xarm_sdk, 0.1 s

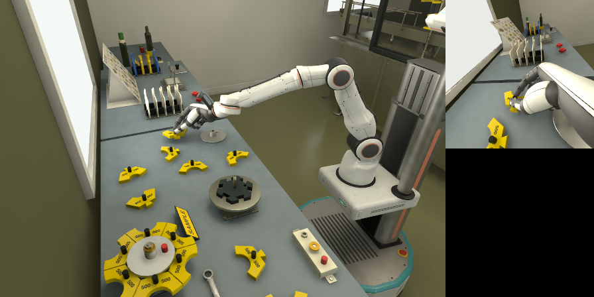R 821 -271 56, 75 -1 -66, -1 -100 0, 0, tips 31 53 178, 31 82 176, 8 57 91, -14 53 83, -30 53 77. Camera 894 894 700, -19 -82 -55, -97 24 -3
arm.set_servo_cartesian([821.2, -270.8, 56.0, 179.6, -48.5, -0.2])
arm.set_gripper_position(0)
arm.move_thumb(31.2, 53.0, 177.6)
arm.move_index(31.0, 82.5, 175.8)
arm.move_middle(7.6, 57.0, 90.8)
arm.move_ring(-14.1, 53.4, 82.9)
arm.move_little(-30.4, 53.2, 77.3)

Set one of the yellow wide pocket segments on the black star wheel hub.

arm.set_servo_cartesian([804.6, -222.7, 68.1, 179.9, -48.4, 0.2])
arm.move_thumb(33.1, 69.6, 172.1)
arm.move_index(29.8, 70.0, 171.1)
arm.move_middle(7.6, 57.0, 90.7)
arm.move_ring(-13.6, 53.4, 83.6)
arm.move_little(-29.7, 53.0, 77.5)
